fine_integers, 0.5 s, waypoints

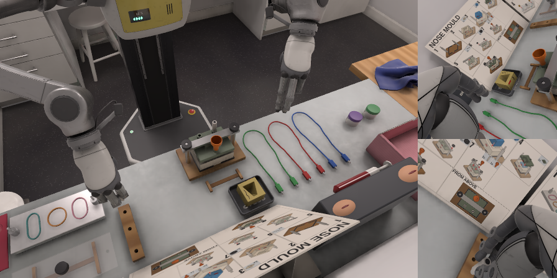R 662 -275 117, 0 1 -100, 100 1 0, 4, tips 17 39 134, 26 59 136, 7 60 135, -11 44 66. L 599 212 204, 0 0 -100, -83 56 0, 104, tips 9 10 133, 25 -112 135, 7 -112 135, -11 -44 71. Base. Camera 1002 -201 716, -53 26 -81, 42 91 1
66170,-27485,11666,-22115,-22308,-114,412,1668,3931,13429,2616,5945,13590,672,5982,13540,-1058,4380,6598,59946,21198,20363,-14636,27741,0,10370,873,1024,13298,2546,-11237,13489,715,-11218,13538,-1074,-4369,7143,0,0,0

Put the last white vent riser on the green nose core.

61834,-17780,15666,-22093,-22310,-41,0,1767,5025,13025,2402,5337,13285,670,5490,13281,-1057,4482,6171,59973,21276,20338,-14834,27663,-100,10370,847,982,13324,2535,-11153,13497,709,-11239,13535,-1070,-4365,7078,-17,-41,6
